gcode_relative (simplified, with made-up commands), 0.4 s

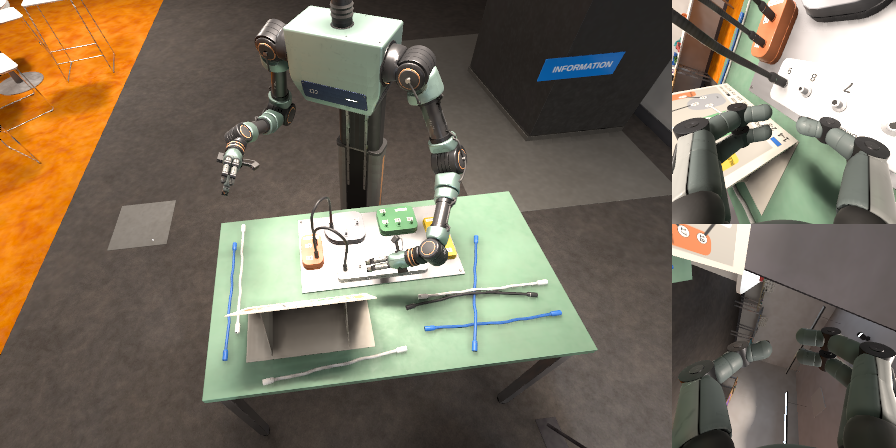R 533 -161 421, 90 44 -1, -17 36 92, 23, tips 0 -20 129, 12 19 131, -12 20 131. L 420 268 100, 20 -78 -59, -64 35 -68, 23, tips 0 20 129, 12 -19 131, -12 -19 131. Base. Camera 1054 489 1188, -54 -30 -78, -44 90 -4

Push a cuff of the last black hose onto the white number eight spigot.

T2 G91 G1 X1.6 Y10.8 Z-7.1 A4.7 B-5.7 C-7.2 S22.8
